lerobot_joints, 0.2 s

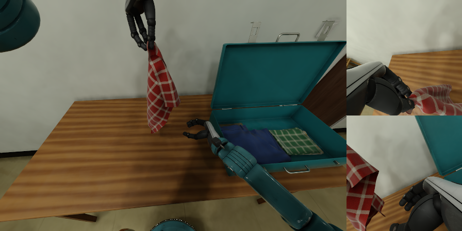R joints 13 32 -35 127 1 -42 105, 476 -63 183, 36 85 -38, 92 -39 1, 38, tips 15 20 124, 21 73 125, 4 74 125. L joints 132 0 -98 46 95 -113 94, 552 74 486, -15 -16 -98, -56 -80 22, 0, tips 14 -37 125, 22 -50 125, 4 -51 126. Torso joints 299. Base. Head 0 46. Camera 152 0 596, 70 0 -72, 0 -100 0
{"right_j1.pos": 12.9, "right_j2.pos": 31.7, "right_j3.pos": -34.6, "right_j4.pos": 126.6, "right_j5.pos": 1.4, "right_j6.pos": -41.6, "right_j7.pos": 104.6, "right_grip.pos": 39, "right_thumb_x.pos": 14.8, "right_thumb_y.pos": 20.4, "right_thumb_z.pos": 124.1, "right_index_x.pos": 21.0, "right_index_y.pos": 73.0, "right_index_z.pos": 125.2, "right_middle_x.pos": 4.2, "right_middle_y.pos": 73.6, "right_middle_z.pos": 125.1, "left_j1.pos": 131.5, "left_j2.pos": -0.3, "left_j3.pos": -98.4, "left_j4.pos": 46.3, "left_j5.pos": 95.3, "left_j6.pos": -112.8, "left_j7.pos": 93.9, "left_grip.pos": 0, "left_thumb_x.pos": 14.3, "left_thumb_y.pos": -36.9, "left_thumb_z.pos": 124.9, "left_index_x.pos": 21.8, "left_index_y.pos": -50.4, "left_index_z.pos": 125.4, "left_middle_x.pos": 4.1, "left_middle_y.pos": -51.1, "left_middle_z.pos": 125.6, "t1.pos": 299.2, "forward.pos": 0.0, "left.pos": 0.0, "turn_left.pos": 0.0, "pan.pos": 0.0, "tilt.pos": 45.7}

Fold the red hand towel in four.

{"right_j1.pos": 8.9, "right_j2.pos": 26.4, "right_j3.pos": -33.5, "right_j4.pos": 125.0, "right_j5.pos": -6.2, "right_j6.pos": -40.5, "right_j7.pos": 105.9, "right_grip.pos": 40, "right_thumb_x.pos": 14.9, "right_thumb_y.pos": 20.3, "right_thumb_z.pos": 124.1, "right_index_x.pos": 21.0, "right_index_y.pos": 73.0, "right_index_z.pos": 125.2, "right_middle_x.pos": 4.2, "right_middle_y.pos": 73.6, "right_middle_z.pos": 125.1, "left_j1.pos": 131.0, "left_j2.pos": -0.6, "left_j3.pos": -97.6, "left_j4.pos": 45.3, "left_j5.pos": 96.3, "left_j6.pos": -113.8, "left_j7.pos": 100.9, "left_grip.pos": 0, "left_thumb_x.pos": 16.4, "left_thumb_y.pos": -48.7, "left_thumb_z.pos": 121.2, "left_index_x.pos": 20.6, "left_index_y.pos": -42.7, "left_index_z.pos": 122.3, "left_middle_x.pos": 4.4, "left_middle_y.pos": -47.8, "left_middle_z.pos": 124.0, "t1.pos": 299.1, "forward.pos": -0.2, "left.pos": 0.0, "turn_left.pos": 0.0, "pan.pos": 0.0, "tilt.pos": 45.6}
